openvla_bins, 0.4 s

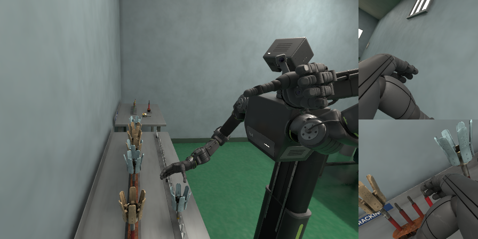R -29 268 858, -30 59 -75, -95 -14 28, 81, tips 13 -17 100, 18 95 101, 3 96 102, -11 96 99, -23 93 81. L 132 -49 268, -93 19 -31, -30 10 95, 81, tips 13 10 103, 18 -89 104, 3 -90 105, -11 -90 102, -24 -88 86. Base. Camera 757, 7 -95 -31

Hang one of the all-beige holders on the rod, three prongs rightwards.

73 139 78 129 129 130 255 128 128 128 128 128 128 128 128 128 128 128 128 128 128 128 128 128 128 128 128 128 255 128 128 128 128 128 128 128 128 128 128 128 128 128 128 128 128 128 128
